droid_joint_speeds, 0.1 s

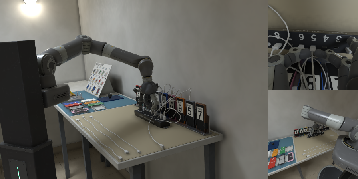R joints -8 76 -68 92 -83 -75 70, 557 -352 66, 1 -7 -100, 60 80 -5, 8, tips 0 -18 159, 30 94 176, 0 13 161, -30 94 176. Torso joints 870. Base. Camera -991 -1081 537, 86 47 -19, 46 -88 -7

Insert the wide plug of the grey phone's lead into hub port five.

[0.01, 0.03, 0.02, -0.02, 0.01, 0.02, -0.01, 1.00, 0.000, 0.025, -0.014, 0.000, 0.009, 0.001, 0.000, -0.031, -0.026, 0.000, 0.009, 0.001, 0.000, 0.000, 0.000, 0.00]
